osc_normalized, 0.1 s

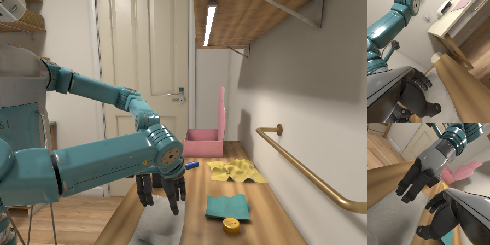R 583 -10 59, 15 3 -99, 6 100 4, 45, tips 15 17 124, 21 77 125, 4 78 125. L 497 21 59, 13 -2 -99, -11 99 -4, 46, tips 15 -17 125, 21 -77 125, 4 -77 125. Base. Camera 637 -543 378, -7 98 -19, 100 7 0

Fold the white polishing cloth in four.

[0.000, 0.002, -0.030, 0.000, 0.000, 0.000, 0.05, 0.000, 0.000, 0.000, 0.000, 0.000, 0.000, 0.000, 0.000, 0.000, 0.000, -0.015, -0.026, 0.001, -0.010, -0.077, 0.06, 0.000, 0.000, 0.000, 0.000, 0.000, 0.000, 0.000, 0.000, 0.000, 0.000, 0.000, 0.000]
